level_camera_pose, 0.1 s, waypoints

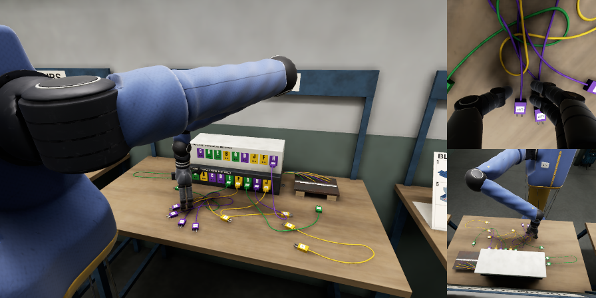R -186 642 938, -3 100 -3, 33 -2 -94, 33, tips 0 -29 177, 15 27 178, -15 27 178. Base. Camera 667, -1 38 92, 100 2 0
R454661485497600497533498406033t500500500i500500500m500500500 B500500500

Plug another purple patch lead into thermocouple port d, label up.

R450661483497600497533498405033
